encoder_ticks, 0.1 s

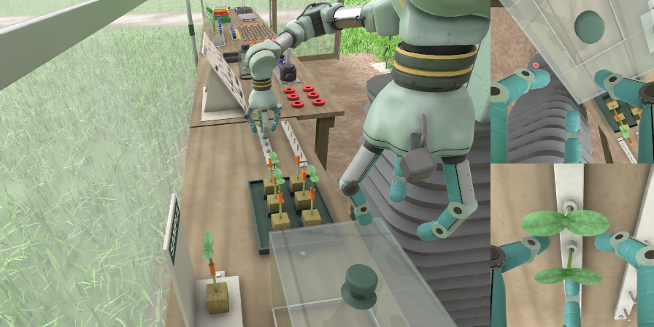R joints 71 68 -89 110 -130 92 47, 414 -379 43, 0 0 -100, -86 51 0, 54, tips 0 -35 147, 30 18 147, -30 18 147. L joints 137 68 -121 127 -105 111 20, 346 333 289, 0 0 -100, 100 1 0, 54, tips 0 35 147, 30 -18 147, -31 -17 147. Torso joints 397. Base. Camera 520 596 539, -3 -84 -54, -99 8 -7
2860,2822,1034,3304,570,3097,2583,54,0,-35,147,30,18,147,-30,18,147,3612,2820,674,3498,856,3313,2272,54,0,35,147,30,-18,147,-31,-17,147,397,0,0,2048

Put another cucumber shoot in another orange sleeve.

2859,2822,1036,3307,567,3094,2589,45,0,-30,147,25,15,147,-25,15,147,3612,2820,674,3498,856,3313,2272,54,0,35,147,30,-18,147,-31,-17,147,397,0,0,2048
